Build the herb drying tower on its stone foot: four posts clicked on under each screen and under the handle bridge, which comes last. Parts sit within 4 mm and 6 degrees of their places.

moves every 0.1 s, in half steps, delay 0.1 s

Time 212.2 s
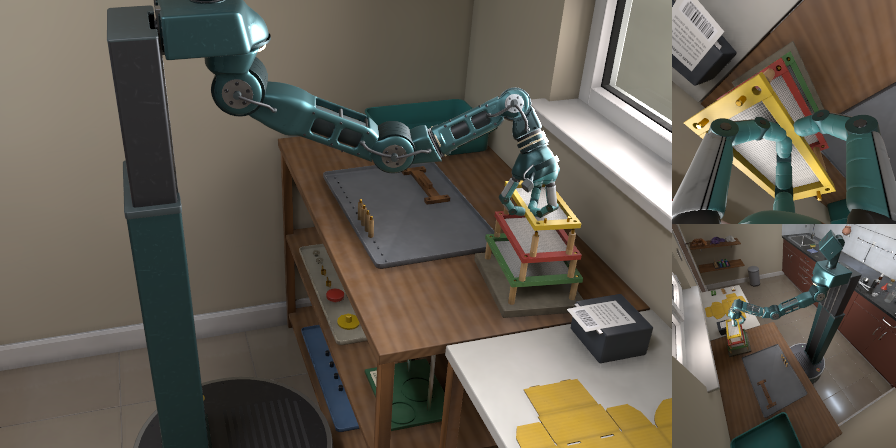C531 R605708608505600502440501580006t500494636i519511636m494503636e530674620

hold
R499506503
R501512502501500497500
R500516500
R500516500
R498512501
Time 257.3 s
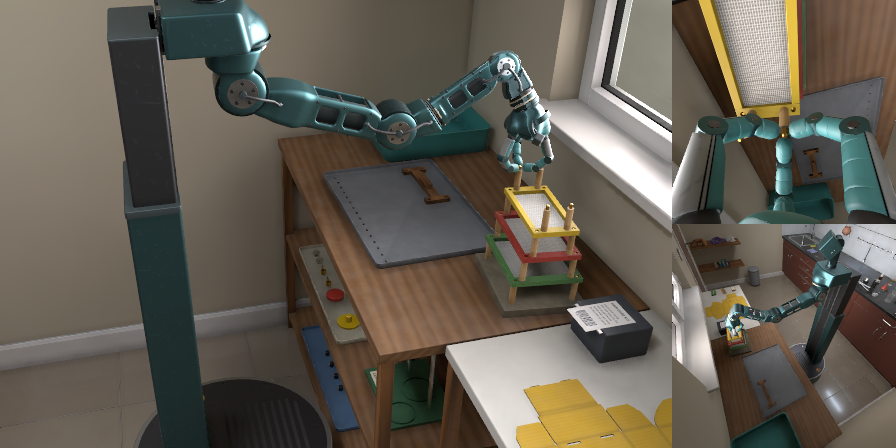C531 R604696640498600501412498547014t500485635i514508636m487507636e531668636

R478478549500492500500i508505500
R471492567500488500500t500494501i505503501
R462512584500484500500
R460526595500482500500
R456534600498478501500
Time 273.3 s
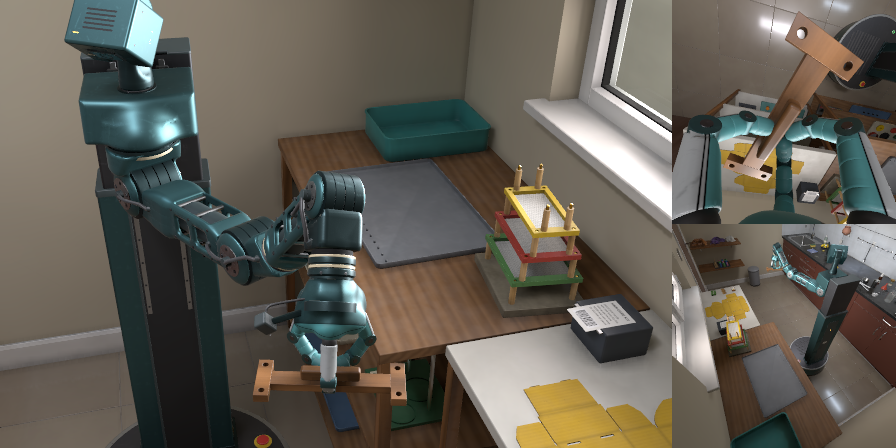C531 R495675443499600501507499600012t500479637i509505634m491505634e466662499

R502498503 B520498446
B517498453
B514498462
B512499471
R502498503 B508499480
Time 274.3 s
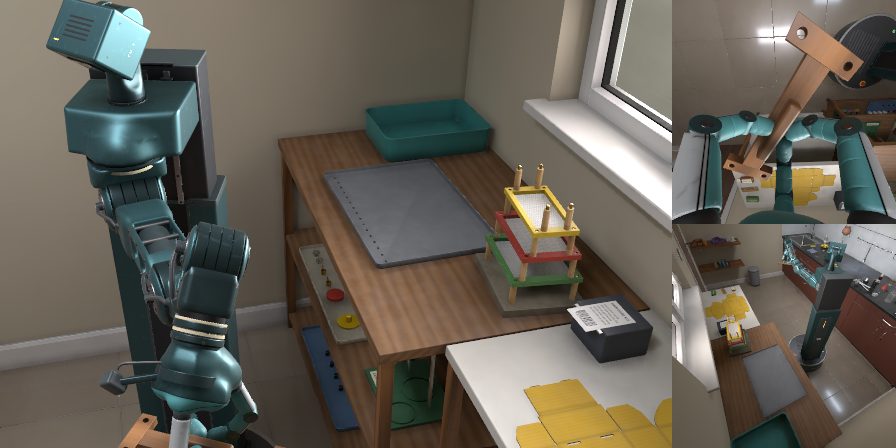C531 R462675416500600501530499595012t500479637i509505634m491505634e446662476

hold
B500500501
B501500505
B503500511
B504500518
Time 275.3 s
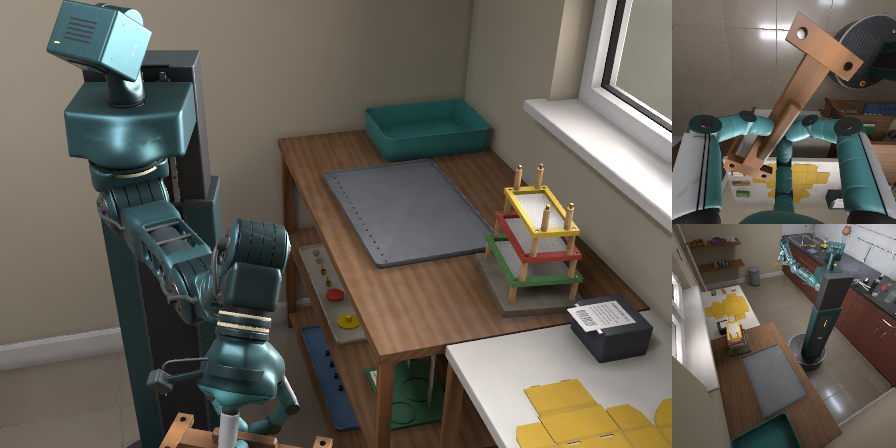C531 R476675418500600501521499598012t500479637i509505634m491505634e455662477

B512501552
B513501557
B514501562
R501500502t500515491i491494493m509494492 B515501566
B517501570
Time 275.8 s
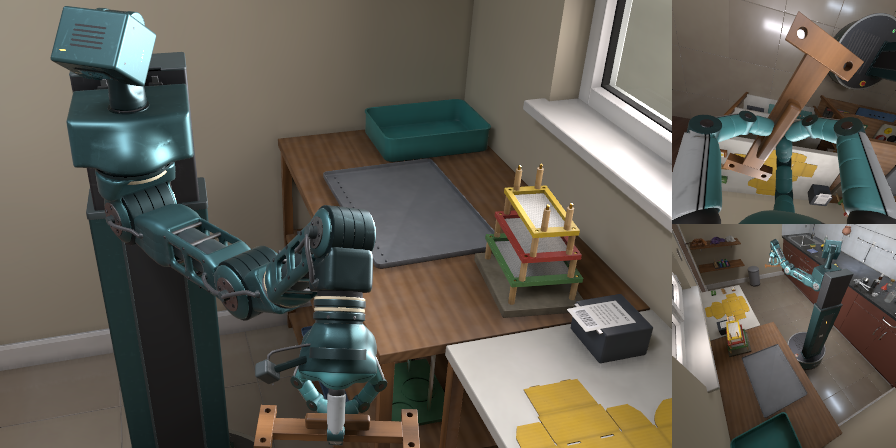C531 R505675427499600501502499600012t500479637i509505634m491505634e473661481

B518501574
B518501578
B519502582
R501498502 B520502584
R501498502 B520502586
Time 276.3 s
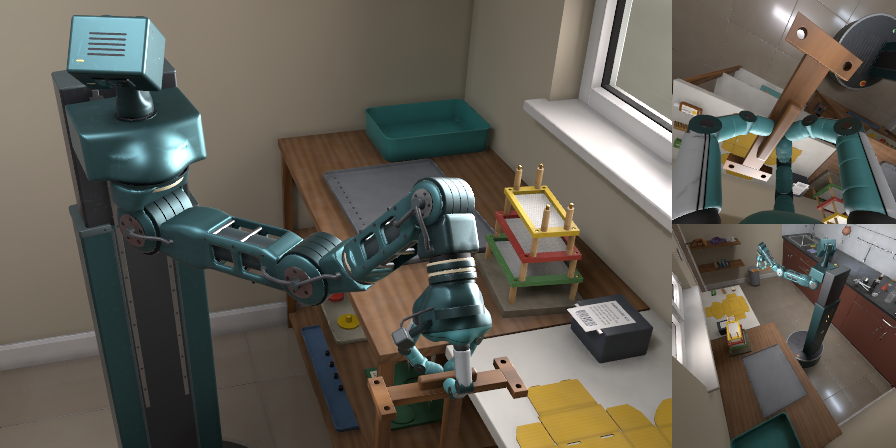C531 R541675448499600500475499597011t500479637i509505635m491505634e496662491

B520502587
B521502589
B521502590
B521502590
Ri492494493m508494492 B521502590
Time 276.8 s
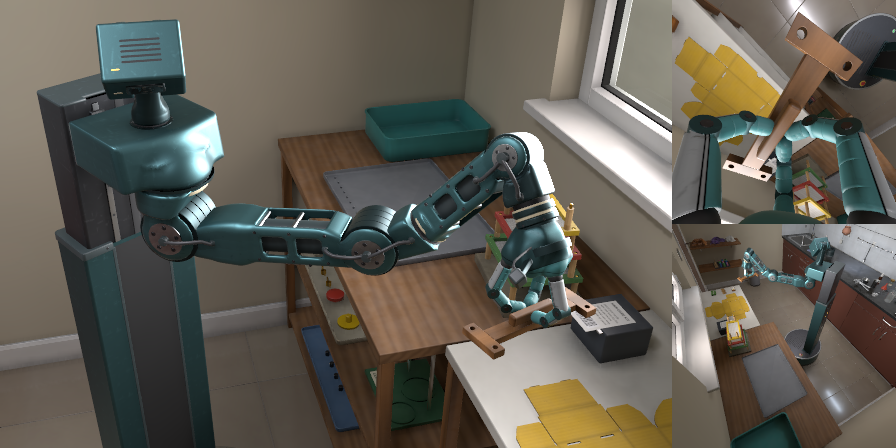C531 R575675484499600500446499584011t500479637i509505635m491505634e518661512

Ri492494493m508494492 B522502590
Ri492494493m508494492 B521502589
Ri492494493m508494492 B521502587
Ri492494493m508494492 B520502585
Ri492494493m508494492 B520502583
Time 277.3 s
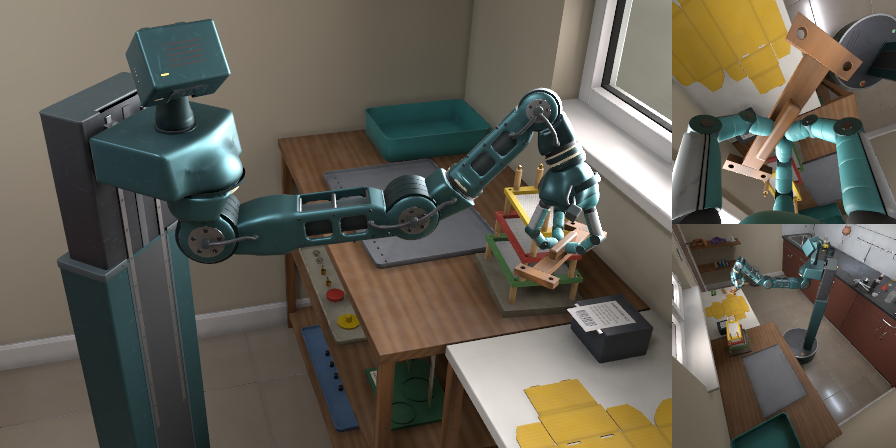C531 R596675531499600500422499563011t500479637i509505635m491505634e533661538

Ri492494493m508494492 B519502581
Ri492494493m508494492 B519502578
Ri492494493m508494492 B518502574
Ri492494493m508493492 B517502570
Ri492494493m508493492 B516502566
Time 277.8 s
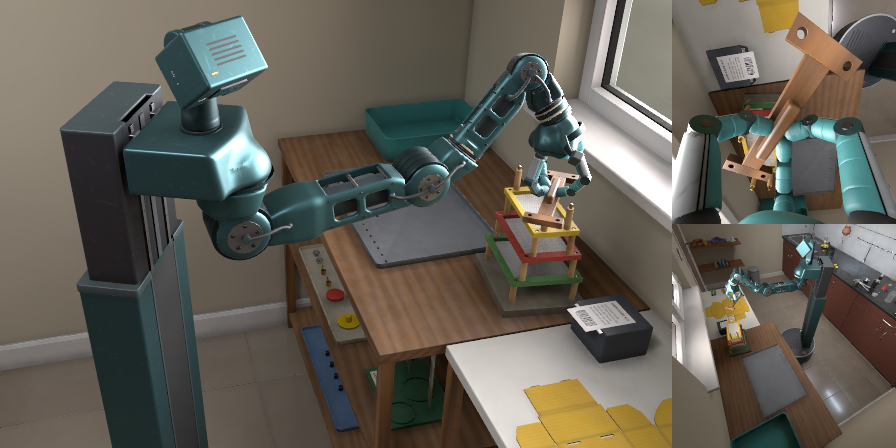C531 R601675577499600499407499537011t500479637i509505635m491505634e539661566

Ri492494493m508493492 B515502562
R499498498i492494493m508493492 B514502557
Ri492494493m508493492 B512502553
Ri492494493m508493492 B511502548
Ri492494493m508493492 B510502543
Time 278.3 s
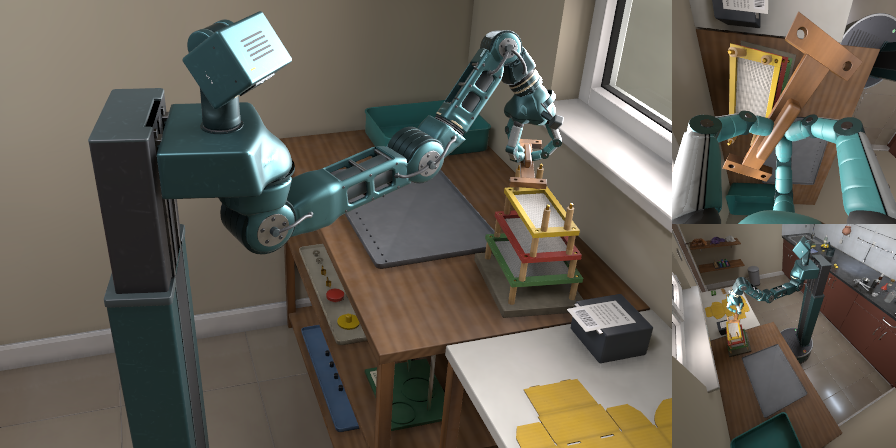C531 R596675612499600499401499515011t500479637i509505635m491505634e538661587

Ri492494493m508493492 B509501538
R501500497i492494493m508493492 B508501532
Rt500515490i492494493m508493492 B507501527
Ri492493493m508493492 B505501522
Ri492493493m508493492 B503501516
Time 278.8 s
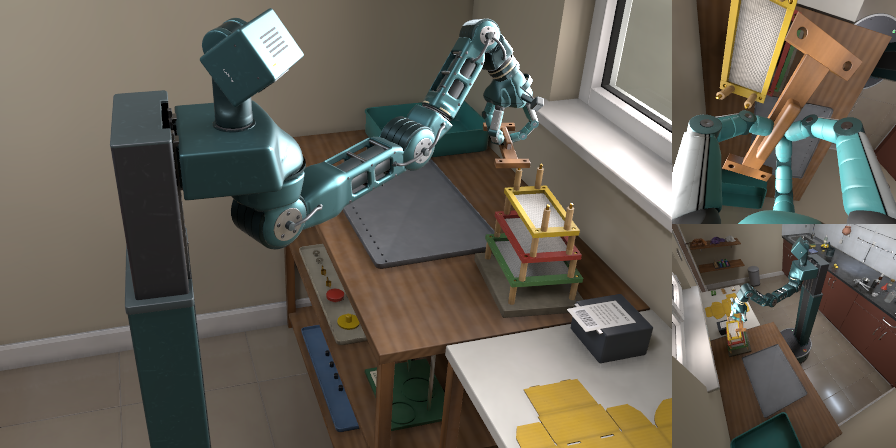C531 R589675632499600499400499502011t500479637i509505635m491505634e535662600

R501498497i492493493m508493492 B502501510
Ri492493493m508493492
Ri492493493m508493492
Ri492493493m508493492
Ri492493493m508493492
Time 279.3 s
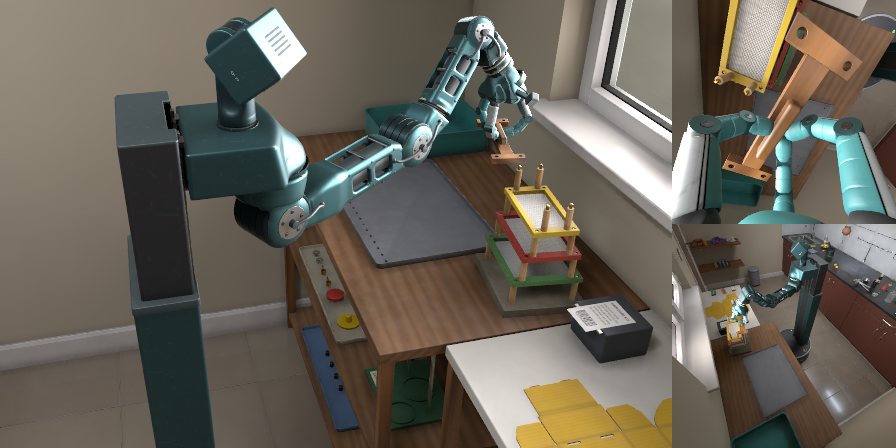C531 R588675636499600499400499499011t500479637i509505635m491505634e535662602

Ri492493493m508493492
Ri492493493m508493492
Ri492493493m508493492
Ri492493493m508493492
Ri492493493m508493492
Ri492493493m508493492
Ri492493493m508493492 B500500500
R509504492i492493493m508493492
R525510480500498500500i492493493m508493492
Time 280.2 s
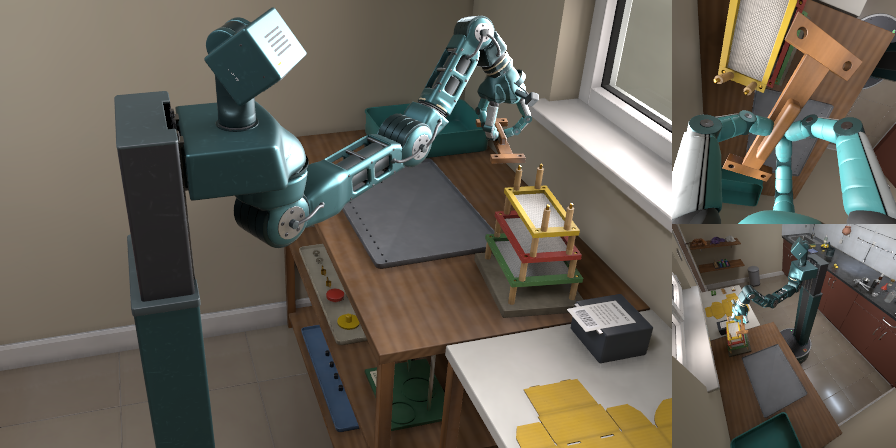C531 R588675636499600499400499499011t500479637i509505635m491505634e535662602

R545516466500494500500i492493493m508493492
R559524454499492503500i492493493m508493492
R566528448499490503500i492493493m508493492
R569530444498490501500i492493493m508493492
R561532451500490500500i492493493m508493492
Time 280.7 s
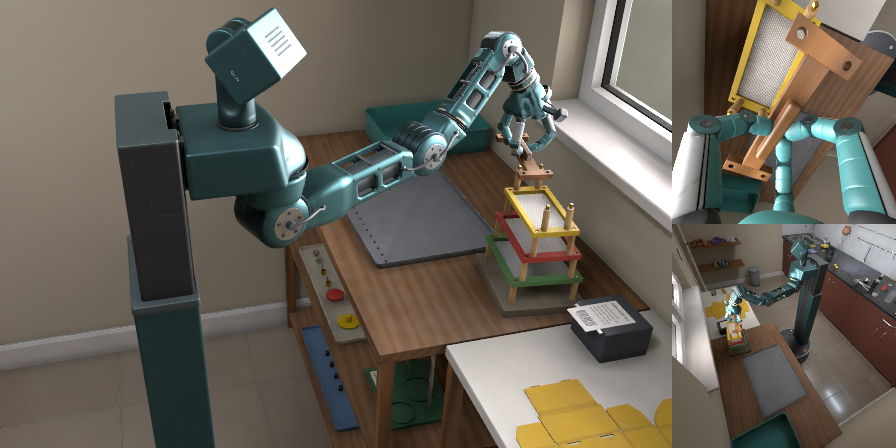C531 R601681625498600499400498492011t500479637i509505635m491505634e541663595

R550530462500494500500i492493493m508493492
R532528476500496500500i492493493m508493492
R516522488i492493493m508493492
R507516496i492493493m508493492
Ri492493493m508493492
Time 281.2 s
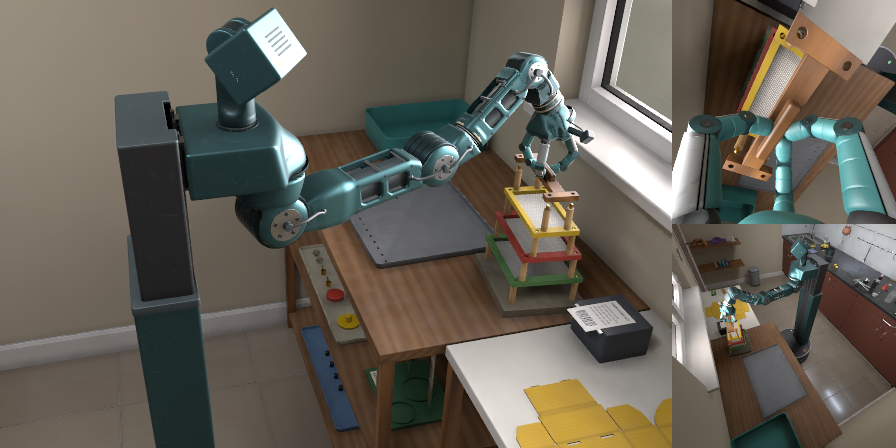C531 R610688617498600498401497488011t500479637i509505635m491505634e546664588

Ri492493493m508493492
Ri492493493m508493492
Ri492493493m508493492
R499504498i492493493m508493492
R497510499i492493493m508493492
R497514499i492493493m508493492
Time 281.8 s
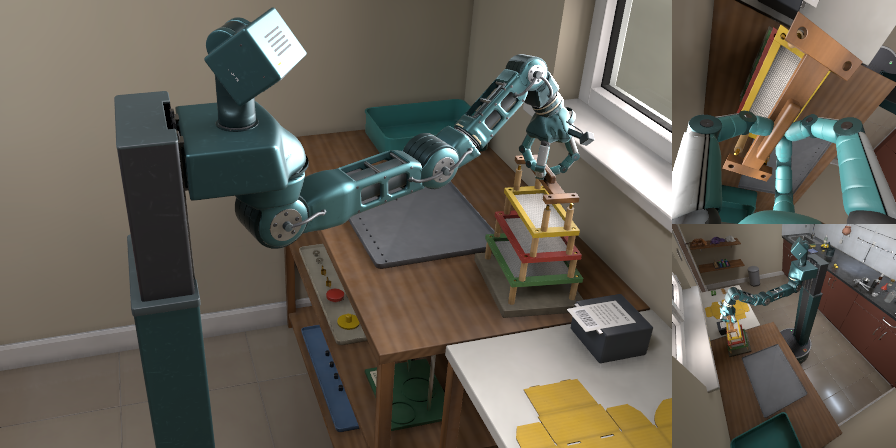C531 R610689617498600498401498488011t500479637i509505635m491505634e546666587

R500516500i492493493m508493492
R500516500i492493493m508493492
R498514501i492493493m508493492
R497508502i492493493m508493492
Ri493493493m508493492
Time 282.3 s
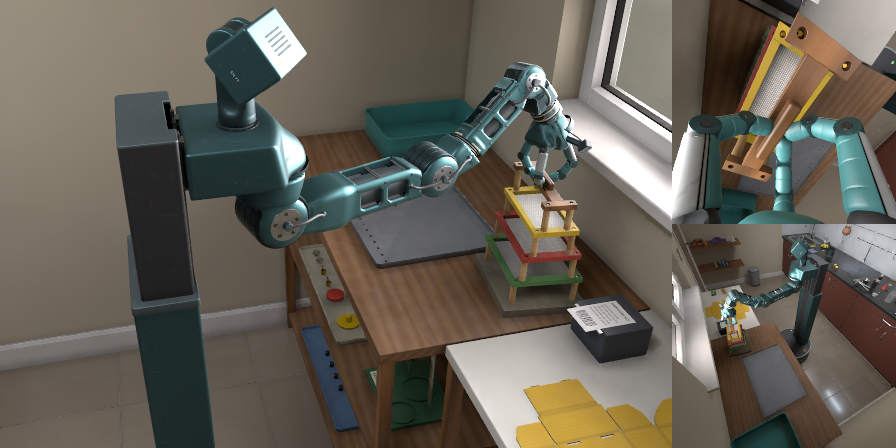C531 R610693618498600498401498488011t500479637i509505635m491505634e546670588

Ri493493493m508493492
Ri493493493m508493492
Ri493493494m507493493
Rt500507496i496497497m504497497
R500500500t500499500i499500500m500500501
Ri501501500m499501500
Rt500498500i502501500m498501500
Rt500498500i503502500m497502500
Rt500497500i503502500m497502500
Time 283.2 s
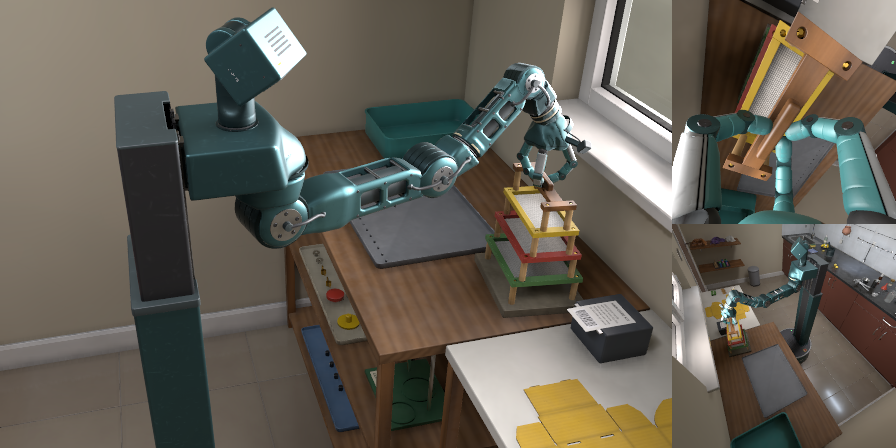C531 R610694618498600498401498488014t500477637i510506635m490506634e546671588

Rt500494499i510506501m490506501
Rt500496499i510506501
Rt500500499i508505501m492504502
Rt500503500
hold
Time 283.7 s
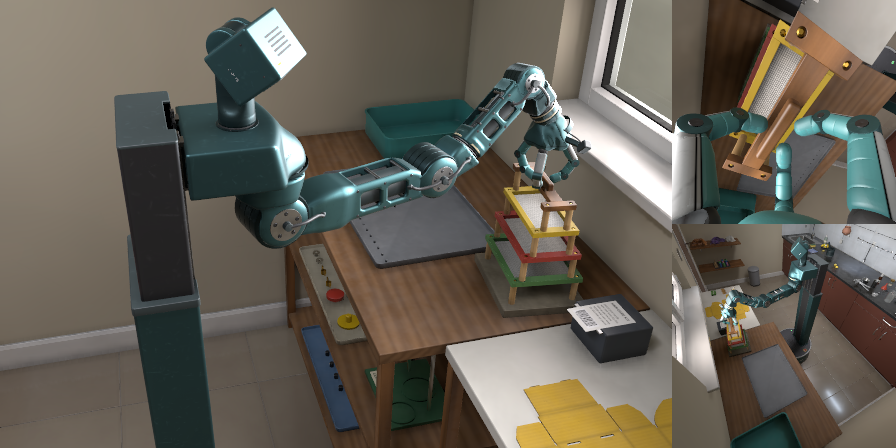C531 R610694618498600498401498488033t500472636i520512636m480511635e546671588

hold
hold
hold
R500488500
R500468500
R497460502
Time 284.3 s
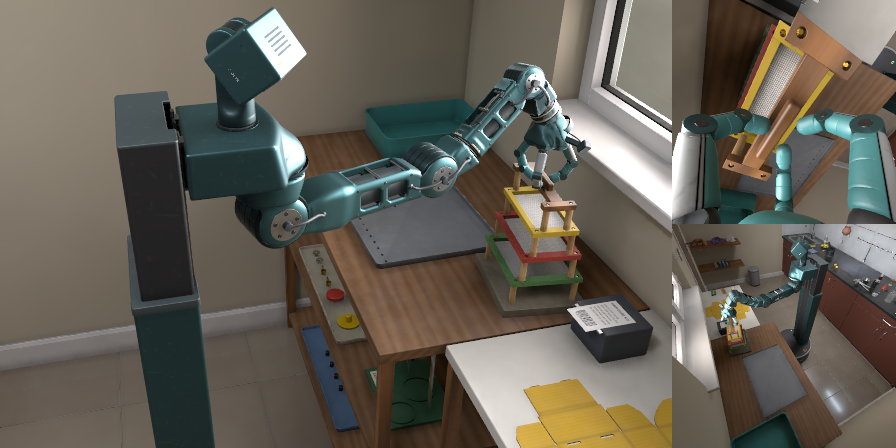C531 R610693618498600498401497488033t500474636i521512636m479512636e546670588

R493468504
R480478517500496500500
R463480535500492500500
R445482552500488500500
R433486562499484498500
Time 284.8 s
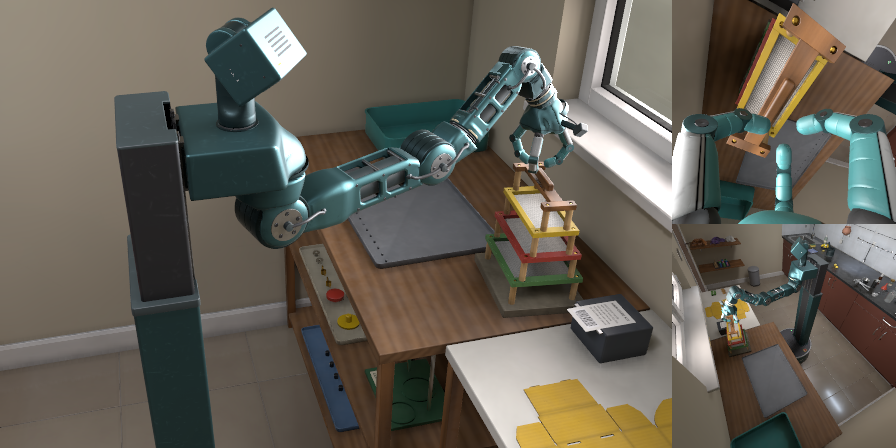C531 R606685621498600498401498485033t500474636i521512636m479512636e544665590

R426490567501480497500
R425492569502478499500
R425494569503476501500
R427494568501478502500
R432496561500480500500
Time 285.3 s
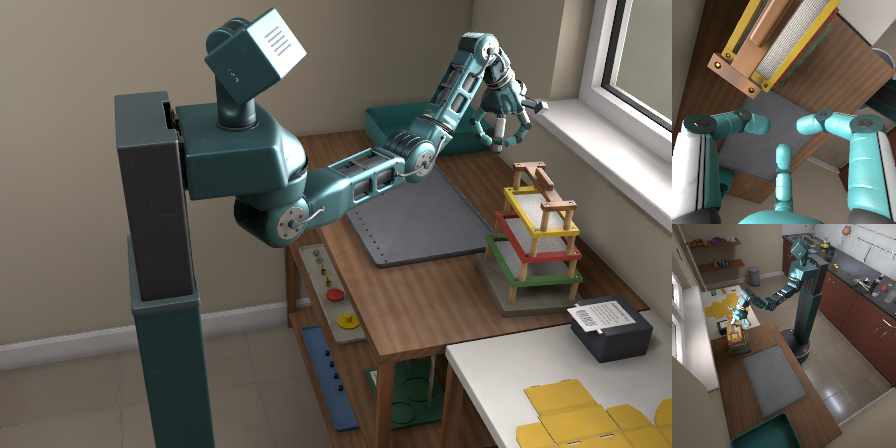C531 R587682639500600499405500468033t500474636i521512636m479512636e536670602

R441496553502484499500
R453496543502490499500
R464498534501494502500
R476498522501496502500
hold
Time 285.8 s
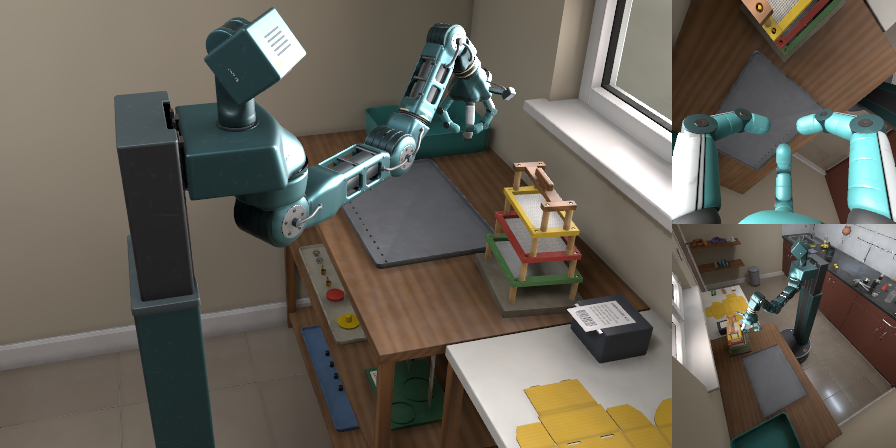C531 R573681652500600499410500456033t500474636i521512636m479512636e527671609

hold
hold
R500500500
hold
hold
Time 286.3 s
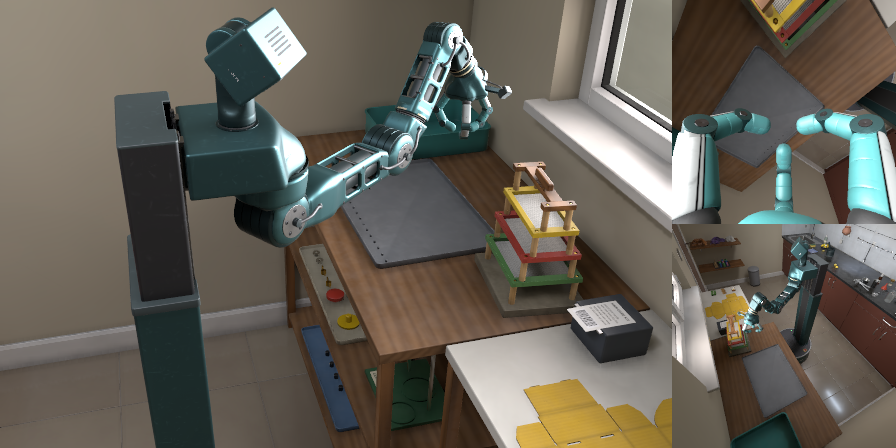C531 R572681654500600500411500455033t500474636i521512636m479512636e527671610

hold
hold
hold
hold
hold
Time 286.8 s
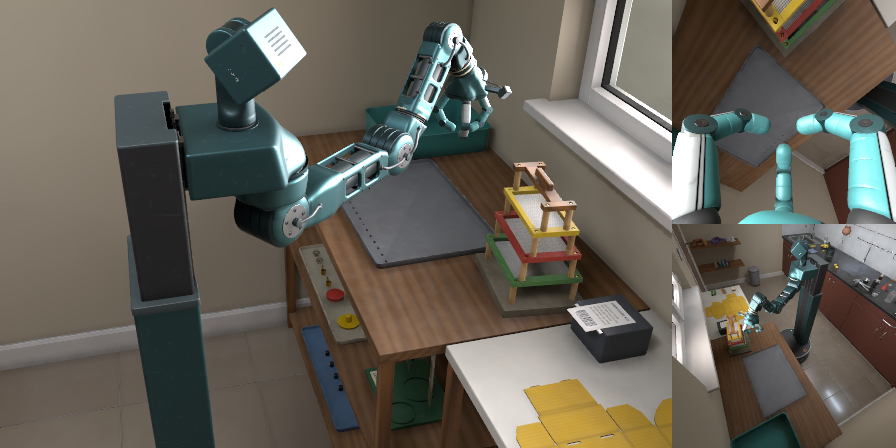C531 R572681654500600500411500455033t500474636i521512636m479512636e527671610

done
